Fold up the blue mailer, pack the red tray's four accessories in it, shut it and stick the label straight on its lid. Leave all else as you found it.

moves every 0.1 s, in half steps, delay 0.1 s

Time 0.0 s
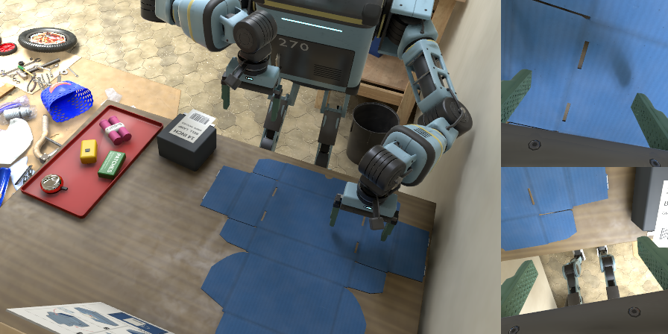C547 R506678460500600500405500532110e450636512 L572719404500600500405500532110e625679457

hold
R496496499496514505500
R490490497490538510500
R485486496486552515500
R482488497487554517500
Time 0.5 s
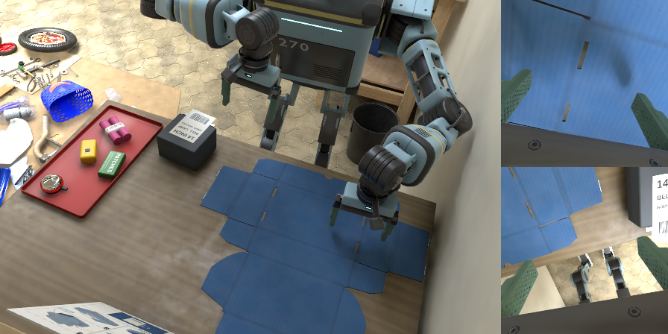C547 R504677460493600495416497554110e450633513 L572719404500600500405500532110e625679457

R482486497485554516500
R484486498486554515500
R482486497486554515500
R482488497485554516500e523470500
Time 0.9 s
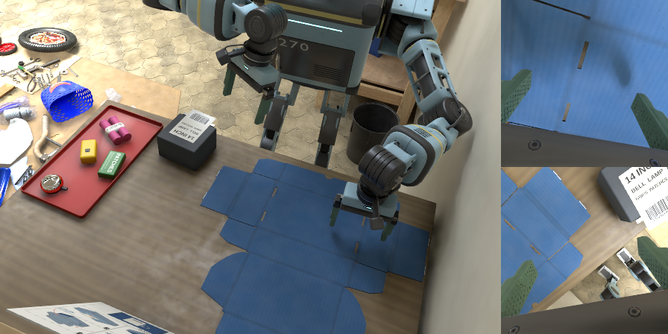C547 R500673459476597491450496586110e453628513 L572719404500600500405500532110e625679457

R482486497487554517500
R485486496488554516500e532462501
R490490497489540512500e526464505
Re512482504
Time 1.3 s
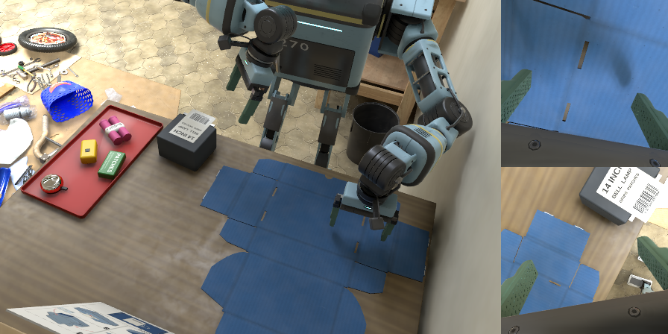C547 R497671458463593493480500598110e459620513 L572719404500600500405500532110e625678457

R497500500
R498500499500500500500
hold
hold
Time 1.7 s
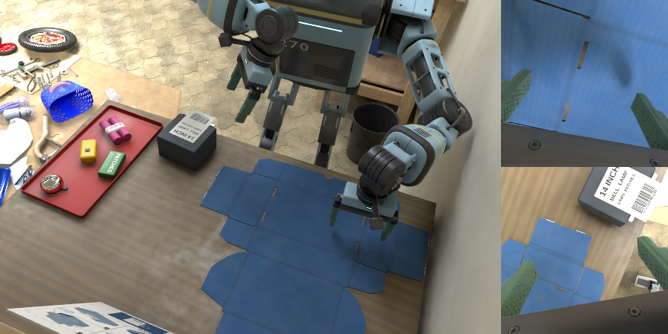C547 R497671458463593493482500598110e460620514 L572719404500600500405500532110e625679457

B500498502
B502491508
B504483516
R494500501 B505476522
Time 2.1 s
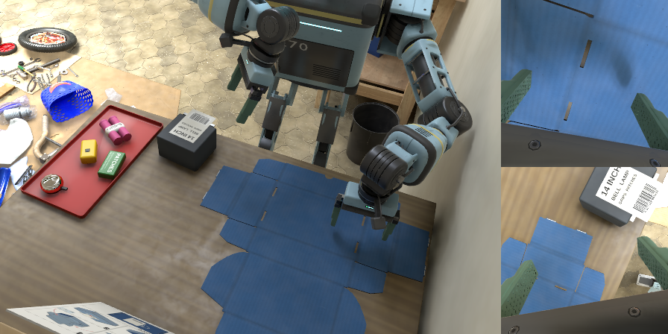C547 R496671457463593492478500598110e457620511 L573719405500600500404500529110e624679459

B506472525
B507471526
B506473524
B505478520
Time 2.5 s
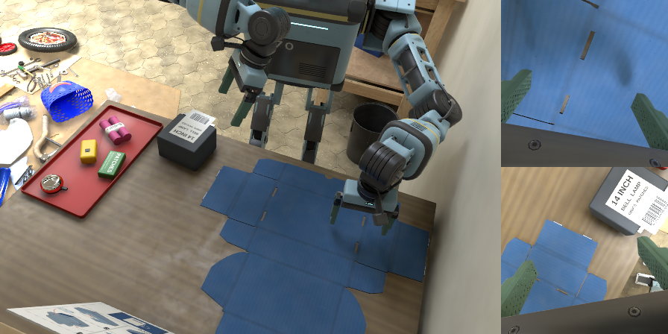C547 R492671453464593489471500596110e450620505 L572719407500600500402500521110e620679466

B503485514
hold
B500499501
B500500500
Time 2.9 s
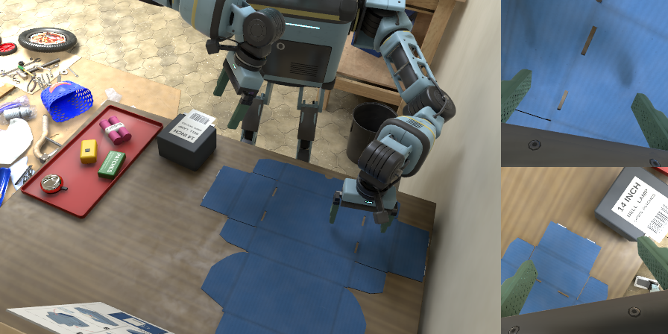C547 R491671453464593488469500595110e447620502 L572719408500600500402500520110e619679468

B501499502
B501497503
B501496504
B501495504
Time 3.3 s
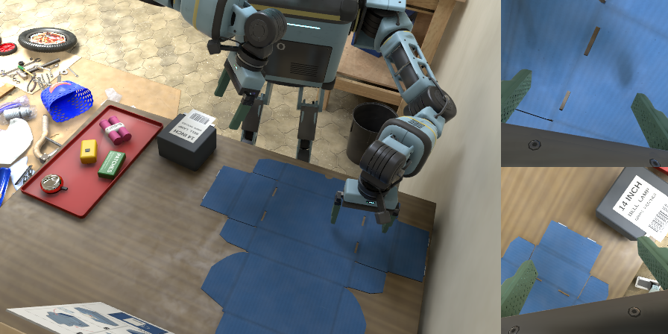C547 R491671452464593488468500595110e447620501 L573719408500600500402500519110e618679468

B501494505
B501493506
B501493506
B502492507
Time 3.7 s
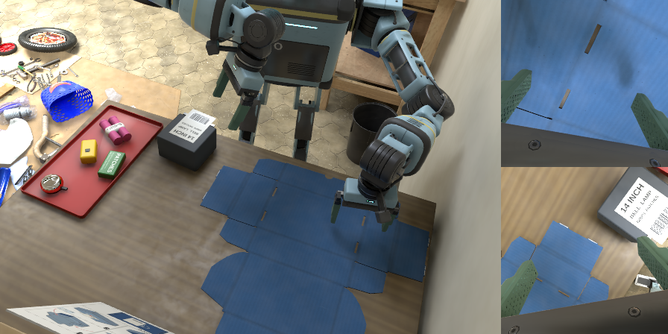C547 R490671451464593487467500594110e445620500 L573719409500600500401500517110e617679470

B502492508
B502491508
B502491508
B502491509
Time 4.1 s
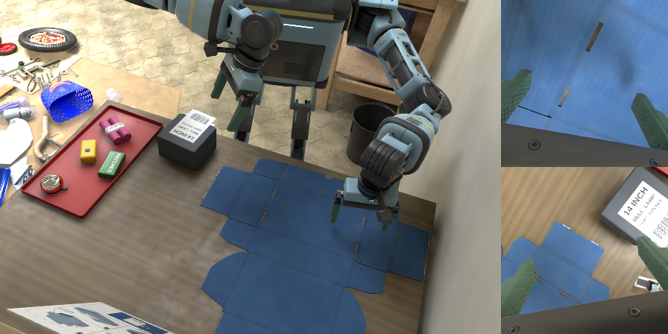C547 R489671450465593486464500593110e443620497 L573719410500600500401500514110e616679471

B502490509
B502490509
B502490509
B502490509
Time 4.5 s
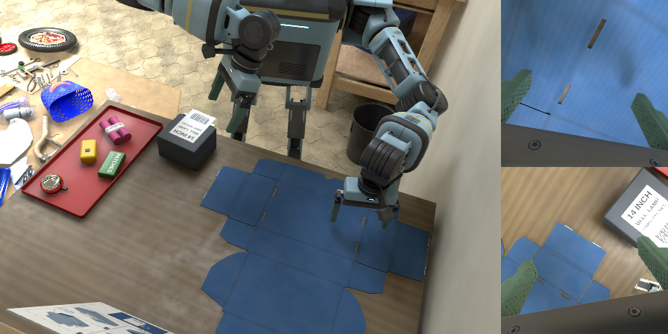C547 R489671448465593486462500592110e441620495 L573719410500600500401500512110e614679473

B502489510
B502489510
B502490509
B502491508
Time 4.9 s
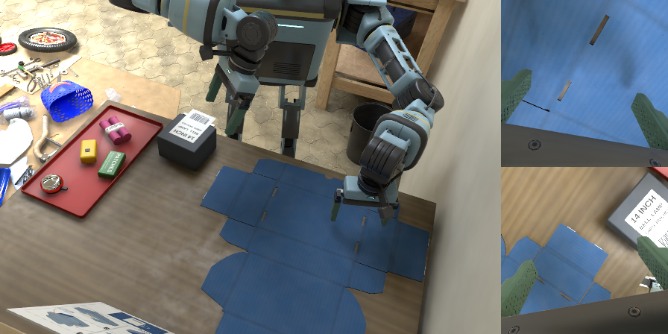C547 R487671447466593484459500591110e439620492 L573719411500600500400500509110e613679476

B502491509
B502491509
B502491508
B502491507
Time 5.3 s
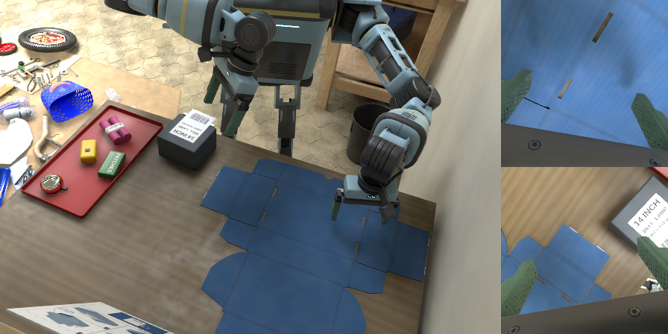C547 R487671445466593483457500590110e437620489 L573719412500600500400500506110e611679477

B502492507
B501493506
B501494505
B501495505
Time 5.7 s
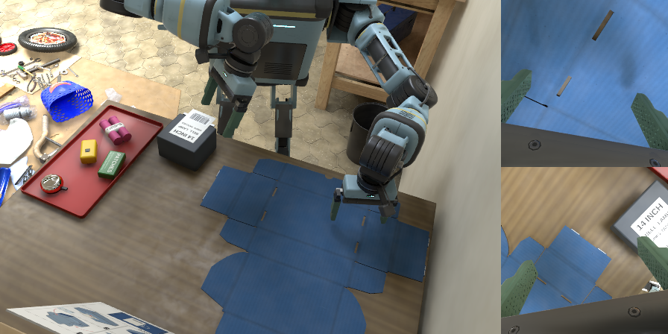C547 R486671444466593483455500589110e435620487 L573719413500600500400500504110e610679479

B501496505
B501496504
hold
B500498501
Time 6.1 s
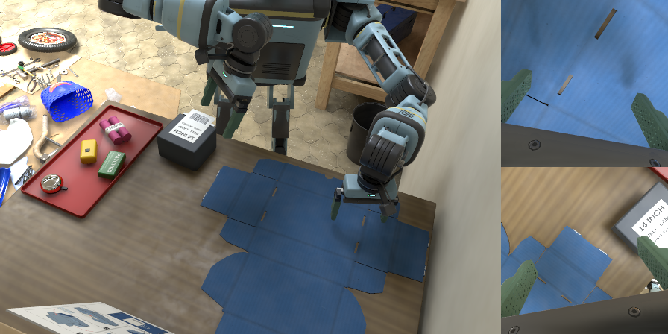C547 R486671444467593483454500589110e434620486 L573719413500600500400500503110e609679479

hold
hold
hold
hold
hold
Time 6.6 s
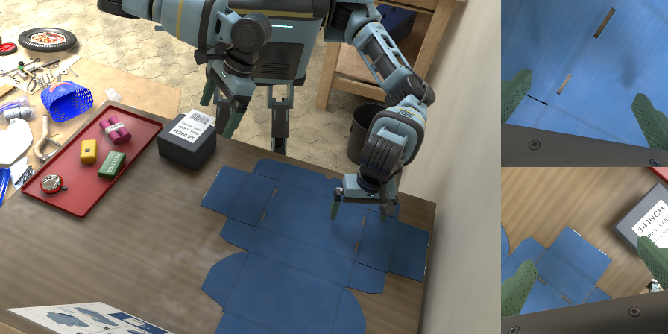C547 R486671444467593483454500589110e434620486 L573719413500600500400500503110e609679480

hold
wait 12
R509524482500488500500 L502498474490508503500
R519552462498476499497 L505494444482516507495
R527570448498470499500 L506494419477522507500
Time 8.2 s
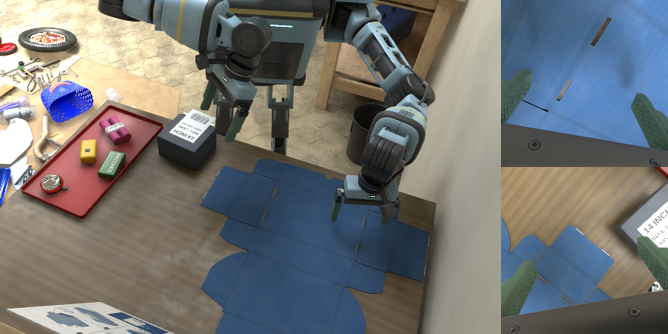C547 R488676440469593479446501584110e435623484 L574719407497600493400498509109e608678479

R530578440500466497495 L506492406471526508492
R532582439500462497500 L506490404467528510500
R532582439498462499500 L508492408467528510500
R532580439498464499500 L506512429475522506500
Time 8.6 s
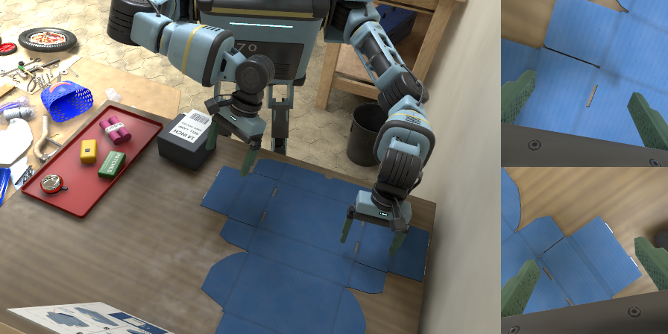C547 R495696424477593471423502564105e440634478 L575717385486595471405495532101e601674476

R532580439498462499496 L504530452482514504500
R532580439497462498500 L499538474
R529580442497464498500 L499534492
R521576456498474499500 L498520499
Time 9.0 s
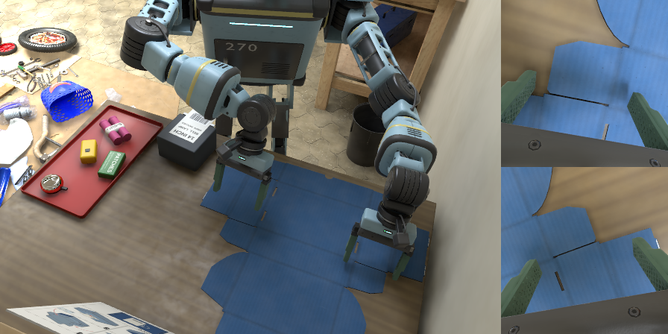C547 R501712413486593465410503544101e446647475 L575724380483593467407496537101e596676475

R516568472498484499500
R510554487500492497500
R502542497
R498522499
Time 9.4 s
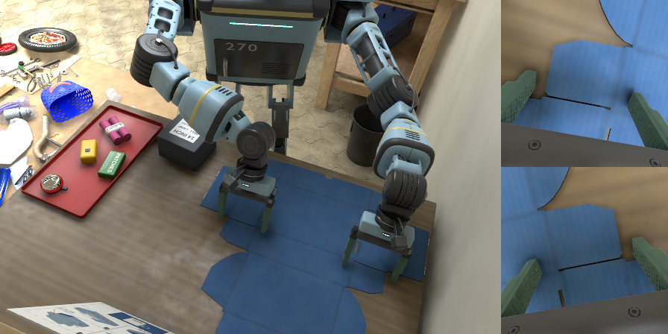C547 R503724409489593464407504537100e449655474 L575725381483593467407496536101e596676475

R500512500
hold
L498502499
hold
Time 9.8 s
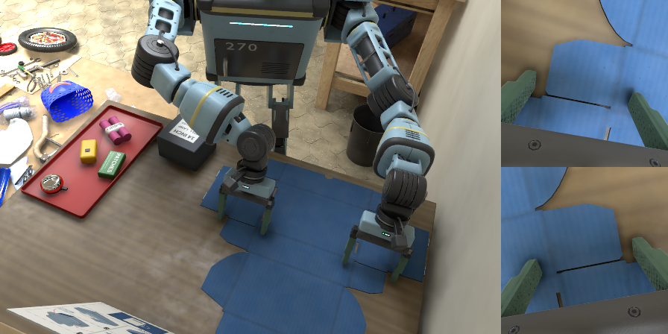C547 R503724409489593464407503537100e450655474 L575725381483593467407496536101e596676475

hold
L501504498
L501506498
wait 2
R511506506e506496499 L497504513
R520502510501498498500 L495502526
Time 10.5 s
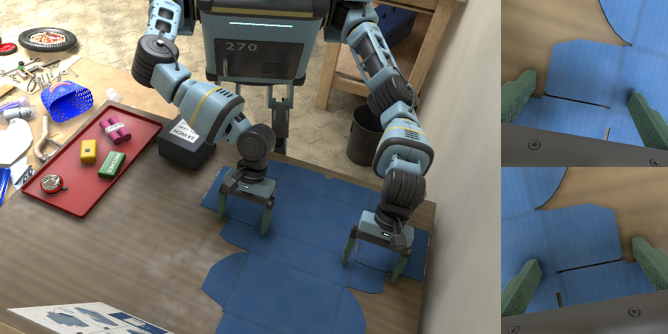C547 R503724409489593464407503537101e450655474 L575725382484593466407497536102e598677476

R519502512501494498500 L497502533502496501500
R507502510500492497500 L502502534502490501500e544516521
R498502509500488497500 L502502537502486501500
R494502508501484498500 L504502544502484501500
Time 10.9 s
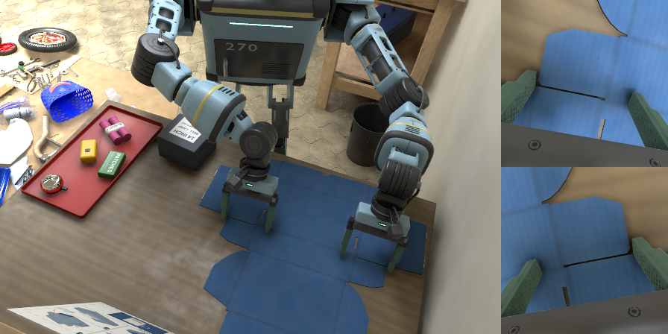C547 R505723411492593463405504530100e449654474 L575725389486593465405497530102e608682480

R492502507501484498500 L504502548502484501500
R492502504500484500500 L502502547502484501500
R493502502500486500500 L502502540502486501500
R494502501501490498500 L503502530502490501500
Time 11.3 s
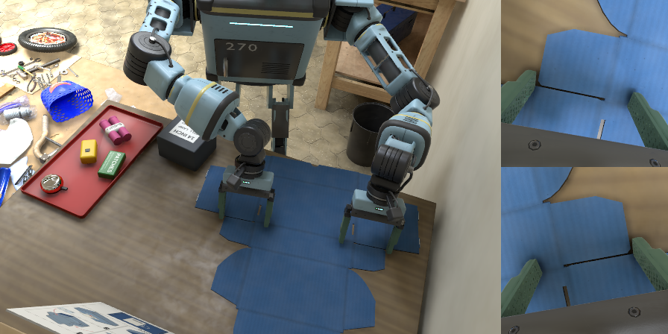C547 R504723412497593463402504518100e444653474 L576725400490593464402497518101e617686486

L501504516502494501500
R497500498500498500500 L500502503
R495490496 L502492497
R498480496500500500497 L502480497
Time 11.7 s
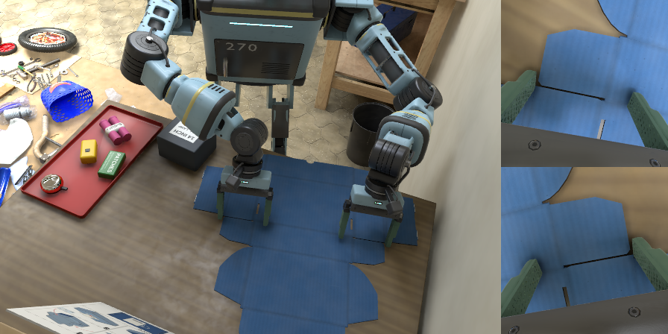C547 R503722412497593463401503516101e443653475 L576724401490593464401496516101e618686487

R524482508506500499500 L503466515
R553490520513500500495 L505462539500494503491
R577492531517500501500 L501472561502472511500
R589492535520500500500 L495484576504450518490e541510536
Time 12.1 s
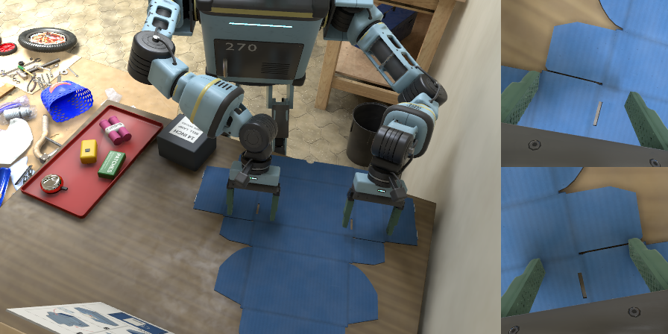C547 R516720417497596473401502517093e452653474 L577717411490593463400490502086e624685490

R582502535520500500500 L489492580506440522500e536514535
R567510528517500501500 L486496577505438524492e530518533
R538524516 L486500577505436524500
R512530504503500500497 L487498576506436525492
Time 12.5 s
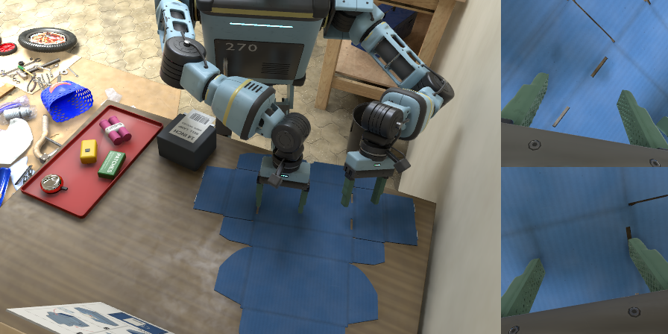C547 R528723422497598483401500517093e467657476 L574716428492592462414474456070e631689498

R500522500 L485498576507438523500
R498508499 L486498575507438523492
L486500575506436525500
L486500575505436524492
